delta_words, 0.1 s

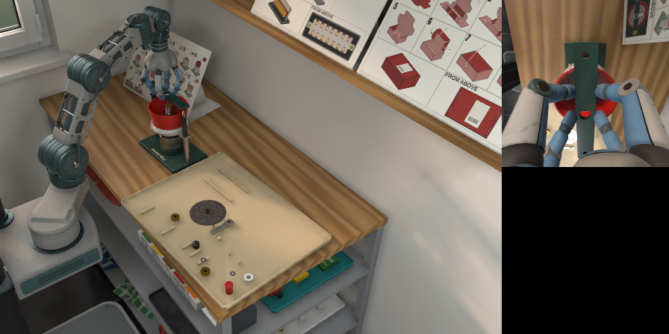R -291 1010 1668, 1 100 -1, 100 -1 -8, 45, tips 0 -31 156, 33 0 157, 0 32 157, -31 0 157. Base. Camera 1263, 0 63 78, 100 -1 0

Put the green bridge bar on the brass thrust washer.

R down 7 tipaway 0 close 15t500512496i477502490m502476490r522502490
